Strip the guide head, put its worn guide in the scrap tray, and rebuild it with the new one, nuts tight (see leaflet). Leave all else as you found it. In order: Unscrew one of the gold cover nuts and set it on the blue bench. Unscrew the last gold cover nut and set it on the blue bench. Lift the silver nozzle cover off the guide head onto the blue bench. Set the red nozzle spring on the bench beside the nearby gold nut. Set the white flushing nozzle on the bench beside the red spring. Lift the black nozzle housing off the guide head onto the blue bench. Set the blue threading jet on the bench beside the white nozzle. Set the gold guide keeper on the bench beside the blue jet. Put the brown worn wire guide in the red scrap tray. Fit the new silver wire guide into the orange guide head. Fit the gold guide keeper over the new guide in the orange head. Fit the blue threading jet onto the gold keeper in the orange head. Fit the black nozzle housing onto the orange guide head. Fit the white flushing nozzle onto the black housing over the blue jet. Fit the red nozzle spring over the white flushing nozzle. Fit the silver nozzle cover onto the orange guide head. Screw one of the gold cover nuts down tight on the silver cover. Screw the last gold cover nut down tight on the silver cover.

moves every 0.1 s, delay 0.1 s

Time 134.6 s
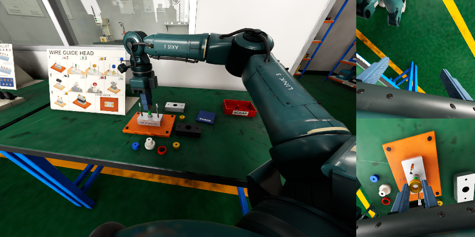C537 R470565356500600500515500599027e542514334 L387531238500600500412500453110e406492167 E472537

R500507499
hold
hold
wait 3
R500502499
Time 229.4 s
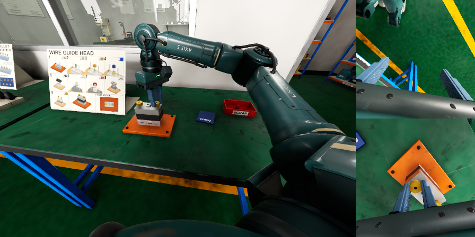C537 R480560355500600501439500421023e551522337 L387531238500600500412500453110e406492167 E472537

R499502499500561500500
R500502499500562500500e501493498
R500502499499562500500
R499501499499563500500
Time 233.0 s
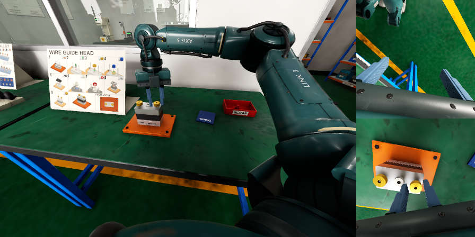C537 R479560355500600500593500536032e551511333 L387530238500600500412500453110e406492167 E472537

R500501500500439500500
R500501500500439501500e501506503
R500500500500438501500
R500499500500438500500
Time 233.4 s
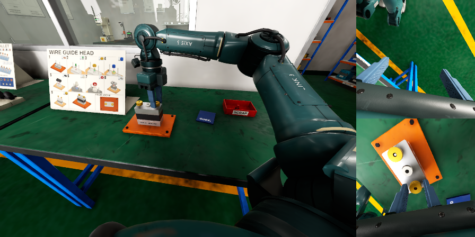C537 R479560355500600500530500595032e551514335 L387530238500600500412500453110e406492167 E472537

R500500500500438500500
R499500499500438500500
R500500500500439500500e499506502
R500500500500438500500
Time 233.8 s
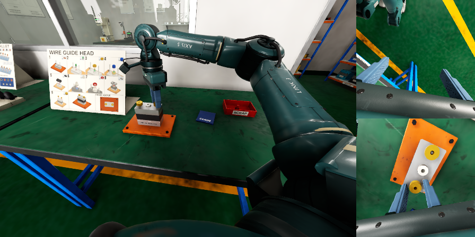C537 R479560355500600500444500583032e551518336 L387531238500600500412500453110e406492167 E472537

R500500500500438500500
R500500500500438500500e500504501
R500500500500438500500
R500500500500438500500
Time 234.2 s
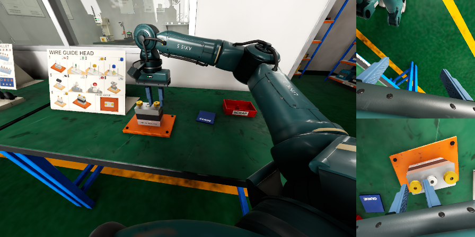C537 R479560355500600500400500508032e551520337 L387531238500600500412500453110e406492167 E472537

R500500500500438500500
R500500500500443500468
R500500500500463500500
hold
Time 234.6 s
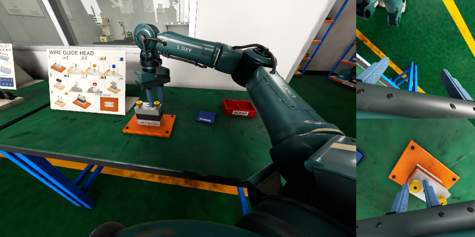C537 R479560355500600500430500429026e550523337 L387530238500600500412500453110e406492167 E472537

hold
hold
hold
R499500499500525500500e500496499
R499500499500550500500
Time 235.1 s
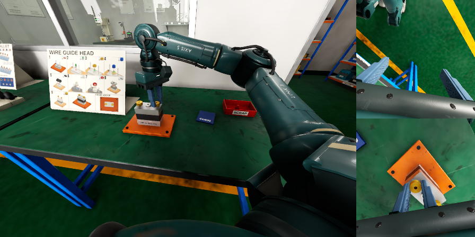C537 R480560355500600500439500421024e550523338 L387531238500600500412500453110e406492167 E472537

R500500499500561500500
R500500499500561500500e501493498
R500500499500562500500
R499500499500562500500
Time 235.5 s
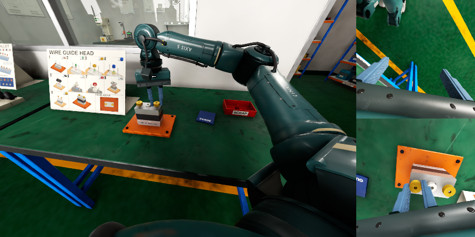C537 R480560355500600500401500487024e551521337 L387531238500600500412500453110e406492167 E472537

R499500499500562500500
R499500500500562500500e500492497
R499500500500562500500
R499500500500562500500
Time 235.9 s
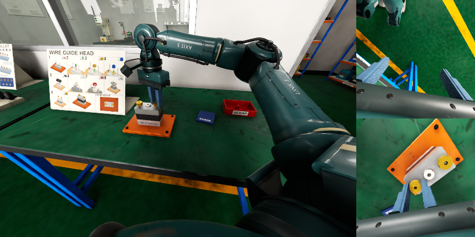C537 R479560355500600500428500569024e551518336 L387530238500600500412500453110e406492167 E472537

R499500500500562500500
R499500500500562500500e500491497
R499500500500562500500
R499500500500562500500
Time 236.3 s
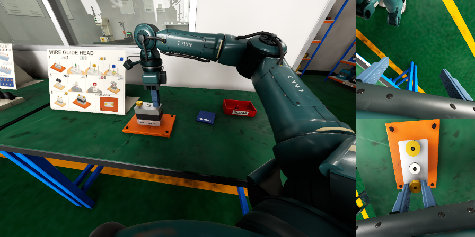C537 R479560355500600500509500600024e551515335 L387530238500600500412500453110e406492167 E472537

R499500500500561500500
R500500500500562500500e500490496
R500500500500562500500
R500500501500562500500
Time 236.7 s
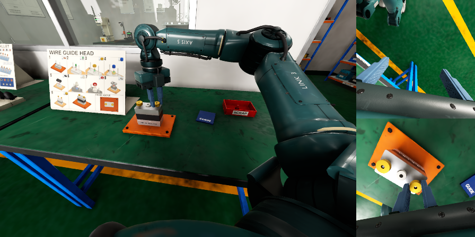C537 R479560354500600500583500555024e551512334 L387531238500600500412500453110e406492167 E472537

R500500501500562500500
R500500501500562500500e499490495
R500500501500562500500
R500500501500562500500
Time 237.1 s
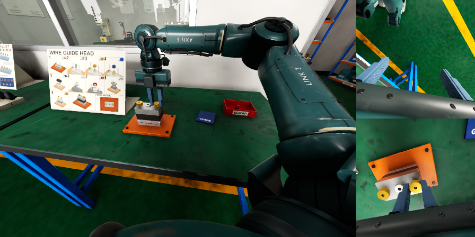C537 R479560354500600500595500469024e551508332 L387531238500600500412500453110e406492167 E472537

R500500501500562500500
R500500501500558500510e498488493
R501500501500537500508
R500500500500515500500
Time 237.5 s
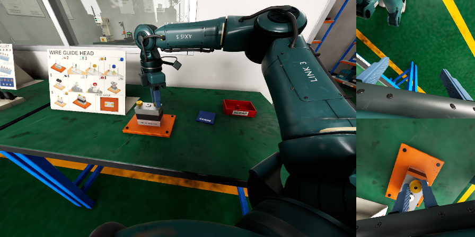C537 R479560355500600500537500407030e550504330 L387531238500600500412500453110e406492167 E472537

R500500500
R500500500500496500500
R500500500500474500500
R500500500500452500500
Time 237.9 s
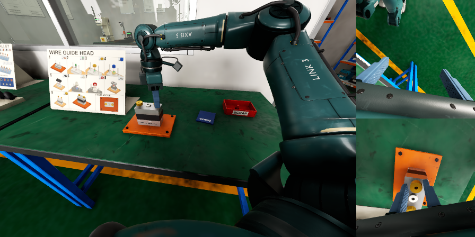C537 R479560355500600500527500404032e550503329 L387531238500600500412500453110e406492167 E472537

R500500500500440500500
R500500500500439500500
R500500500500438500500e501508504
R500500500500438500500
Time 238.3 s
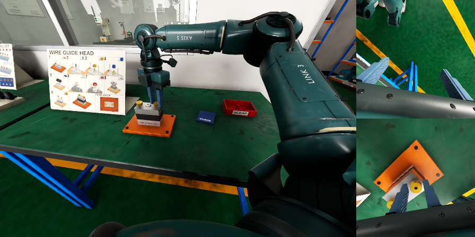C537 R479560355500600500580500440032e551507332 L387531238500600500412500453110e406492167 E472537

R500500499500438500500
R500501500500438500500
R500500500500438500500
R500500500500438501500e500507503
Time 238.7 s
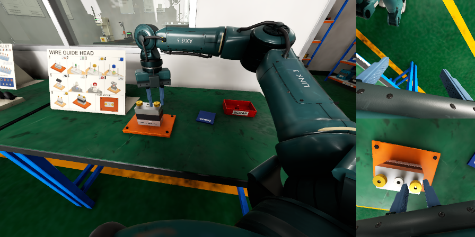C537 R479560355500600500597500526032e551511333 L387531238500600500412500453110e406492167 E472537

R500500500500439501500
R499500500500438500500
R500500500500438500500
R500500499500438500500e500507503
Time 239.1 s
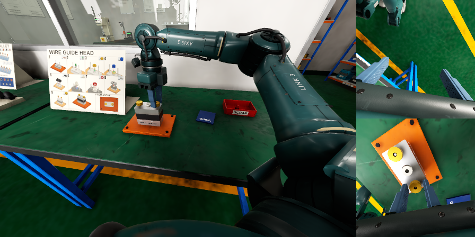C537 R479560355500600500530500595032e551514335 L387530238500600500412500453110e406492167 E472537

R500500500500438500500
R500500500500439500500
R500500500500439500500e499506502
R500500500500438500500
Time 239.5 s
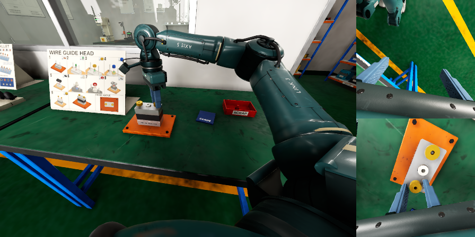C537 R479560355500600500444500583032e551518336 L387531238500600500412500453110e406492167 E472537

R500500500500438500500
R500500500500438500500e500504501
R500500500500438500500
R500500500500438500500
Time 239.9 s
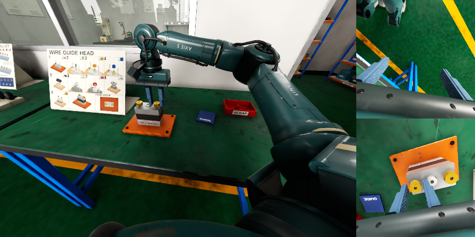C537 R479560355500600500400500509032e551520337 L387530238500600500412500453110e406492167 E472537

R500501500499438500500
R499500500499442500468
R499500500500463500500e500500500
hold
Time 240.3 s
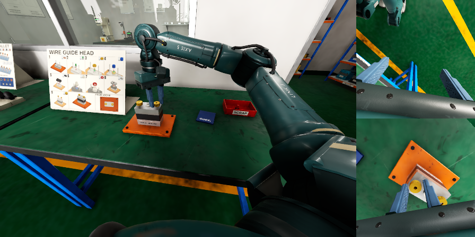C537 R479560355500600500430500429029e550523338 L387530238500600500412500453110e406492167 E472537

R500500499500498500500
hold
hold
R500500499500525500500
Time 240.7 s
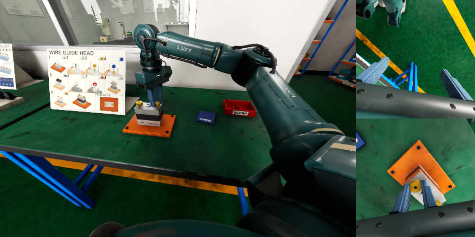C537 R479560355500600500439500421024e550522337 L387531238500600500412500453110e406492167 E472537

R500500499500550500500
R500500499500561500500
R500500499500563500500
R500500499500563500500e501492498
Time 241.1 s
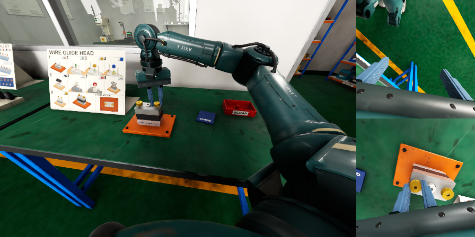C537 R479560355500600500406500465024e551521337 L387531238500600500412500453110e406492167 E472537

R500500499500563499500
R499500499500562499500
R499500499500562499500
R499500499500562500500
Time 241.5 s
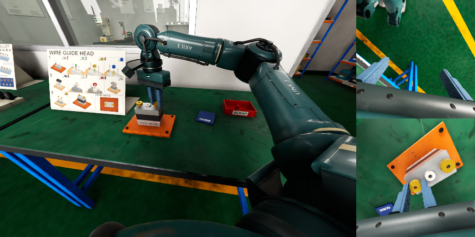C537 R479560355500600500420500561024e551519336 L387531238500600500412500453110e406492167 E472537

R499500499500562500500e500491497
R499500499500562500500
R499500500500563500500
R499500500500562500500
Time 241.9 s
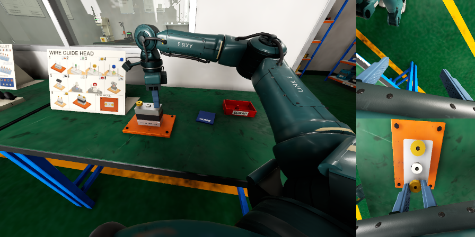C537 R480560355500600500498500600024e551516335 L387531238500600500412500453110e406492167 E472537

R499500500500562500500e500491496
R499500500500562500500
R499500501500562500500
R499500501500562500500
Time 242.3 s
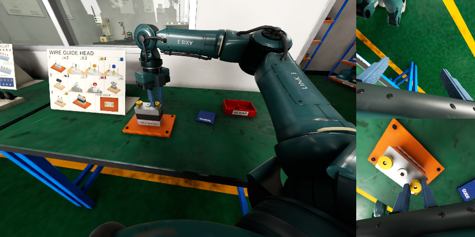C537 R479560354500600500577500564024e551513334 L387530238500600500412500453110e406492167 E472537

R499500501500562500500e499489495
R500500501500563500500
R500500501500563500500
R500500501500562500500
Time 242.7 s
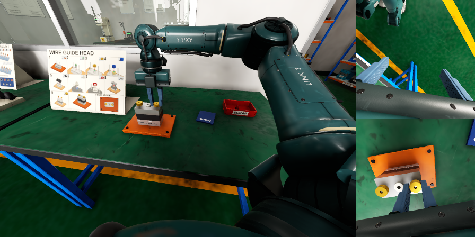C537 R479560354500600500598500480024e551509332 L387531238500600500412500453110e406492167 E472537

R500500501500562500500
R500500501500562500500
R501500501500558500510e498488493
R501500501500537500508
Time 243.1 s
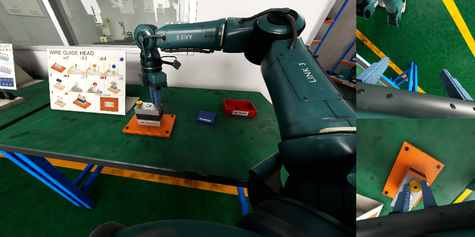C537 R479560354500600500546500411024e551505331 L387531238500600500412500453110e406492167 E472537

hold
R500500500500502500500
R500500500500496500500
R500500500500475500500
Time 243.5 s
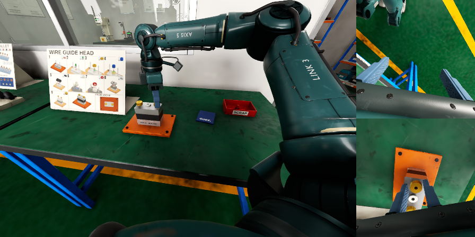C537 R479560355500600500525500403032e550503329 L387530238500600500412500453110e406492167 E472537

R500500500500452500500
R500500500500441500500
R499500500500439500500
R500500500500438500500e501508504
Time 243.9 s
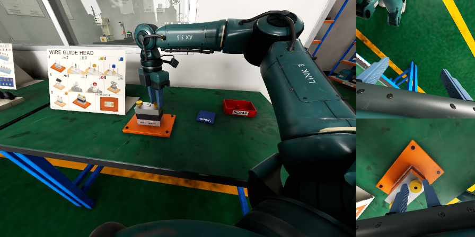C537 R479560355500600500580500440032e551506331 L387530238500600500412500453110e406492167 E472537

R500500500500438500500
R500500500500438500500
R500501500500438500500
R500500500500438500500
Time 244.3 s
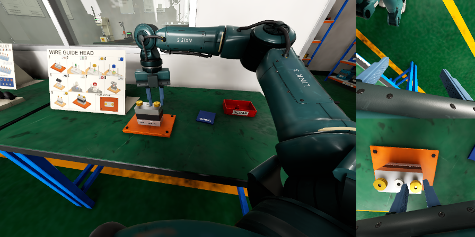C537 R479560355500600500597500526032e551510333 L387530238500600500412500453110e406492167 E472537

R500500500500439501500e501506503
R500500500500439501500
R500500500500438501500
R500500499500438500500
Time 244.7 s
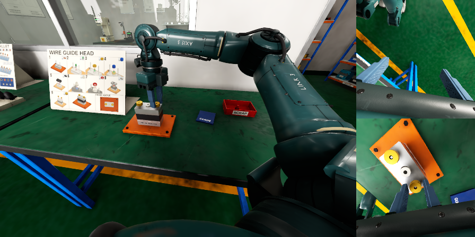C537 R479560355500600500551500586032e551514334 L387531238500600500411500453110e406492167 E472537

R500500500500438500500
R499500500500438500500e499506502
R500500500500438500500
R500500500500438500500
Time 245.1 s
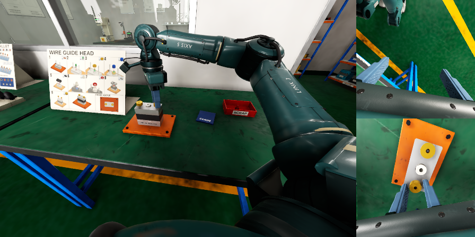C537 R479560355500600500454500589032e551517336 L387531238500600500412500453110e406492167 E472537

R500500500500438500500e500504501
R500500500500438500500
R500500499500438500500
R500500500500439500500
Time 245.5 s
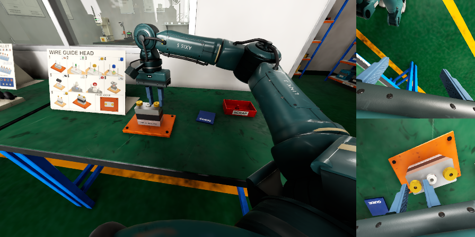C537 R479560355500600500402500519032e551519337 L387531238500600500412500453110e406492167 E472537

R500500500500439500500
R500500500500438500500e499503501
R500501500499442500468
R500500500500463500500
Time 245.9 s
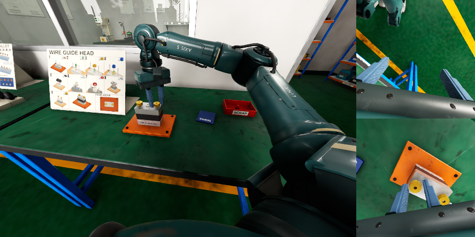C537 R480560355500600500423501436031e550522337 L387530238500600500412500453110e406492167 E472537

R499500500500486500500
hold
R499500500500500500500
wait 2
R499500500500525500500
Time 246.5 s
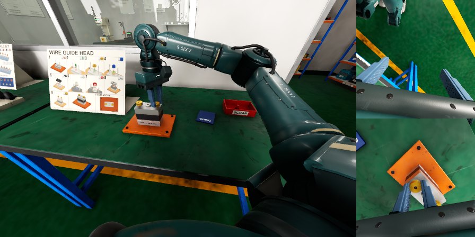C537 R479560355500600500439500420023e550523337 L387530238500600500412500453110e406492167 E472537

R499500500500550500500
R499500500500562500500
R499500500500563500500e501492498
R499500500500563500500
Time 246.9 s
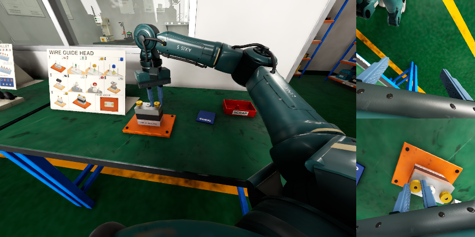C537 R479560355500600500411500454023e550522337 L387530238500600500412500453110e406492167 E472537

R499500500500563500500
R499500500500562500500
R499500500500562500500
R500500500500563500500e500491497
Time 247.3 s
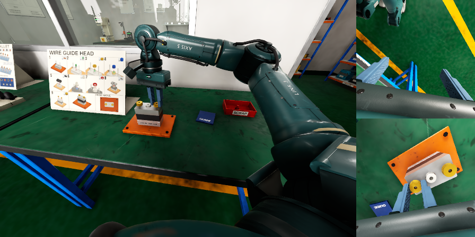C537 R479560355500600500414500551023e551519337 L387531238500600500412500453110e406492167 E472537

R500500500500563499500
R500500500500562499500
R500500500500561500500
R500500500500562500500
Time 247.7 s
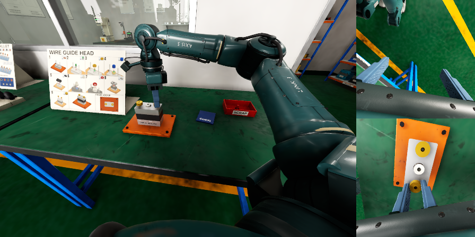C537 R479560355500600500476500597023e551516335 L387530238500600500412500453110e406492167 E472537

R500500500500562500500e500490496
R500500500500562500500
R500500500500562500500
R500500500500562500500
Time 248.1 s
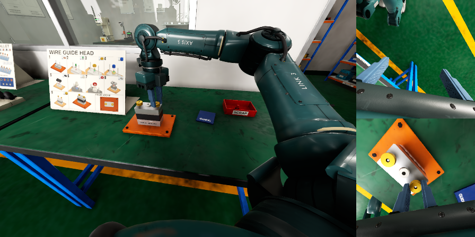C537 R479560355500600500569500572023e552513334 L387530238500600500412500453110e406492167 E472537

R500500500499562500500
R500500500499562500500e499489495
R500500500500562500500
R500500500500562500500
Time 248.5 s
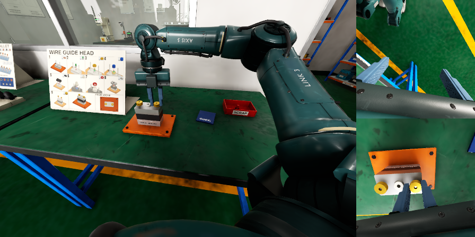C537 R479560354500600500600500491023e551509333 L387530238500600500412500453110e406492167 E472537

R500500501500562500500
R500500501500561500500
R500500501500558500510
R500500501500537500509
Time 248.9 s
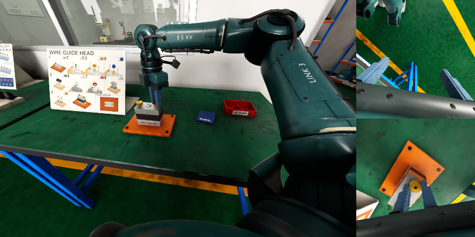C537 R479560355500600500555501417023e551505331 L387530238500600500412500453110e406492167 E472537

R500499500499515500500
hold
R500500500500495500500
R500501500500474500500
